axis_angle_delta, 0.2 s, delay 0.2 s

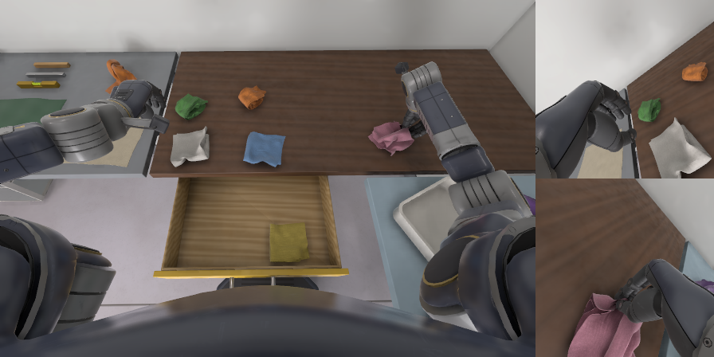R 578 -464 837, -1 5 -100, 21 -98 -5, 0, tips 14 40 124, 22 49 125, 5 50 125, -12 47 122, -28 49 110. L 489 270 1002, 39 1 -92, -92 -1 -39, 24, tips 15 -27 124, 21 -66 125, 4 -67 125, -12 -67 121, -27 -68 109. Base. Head 0 63. Camera 96 0 1413, 45 0 -89, 0 -100 0

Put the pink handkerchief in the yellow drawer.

right position: 0.0 0.3 1.6; rotation: 0.68 0.73 0.08 0.8; thumb: 0.6 3.8 -2.2; index: -0.4 -2.3 -1.2; middle: 0.0 -1.1 -0.6; ring: 0.0 0.0 0.0; little: 0.0 0.0 0.0
left position: 0.0 0.0 0.0; gripper: 2.4; thumb: 0.0 0.1 0.0; ring: 0.0 0.0 0.0; little: 0.0 0.0 0.0
base: 0.0 0.0 0.0
head: -0.1 0.0
